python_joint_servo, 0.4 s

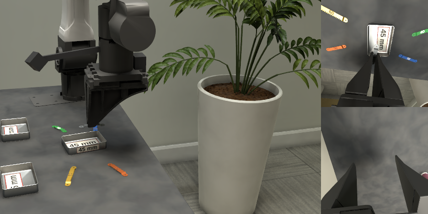R joints 0 25 75 81 87 -7, 397 -296 118, -1 4 -100, -12 99 5, 75. L joints 0 1 119 60 90 82, 320 255 54, 1 0 -100, -99 15 0, 7. Camera 1014 41 369, -83 42 -37, 43 90 4
right.servo_j([0.003, 0.439, 1.301, 1.414, 1.526, -0.115])
right.gripper.move(0.075)
left.servo_j([0.008, 0.014, 2.082, 1.041, 1.574, 1.425])
left.gripper.move(0.007)

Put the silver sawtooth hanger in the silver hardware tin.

left.servo_j([0.043, -0.021, 2.176, 0.989, 1.576, 1.606])
left.gripper.move(0.003)
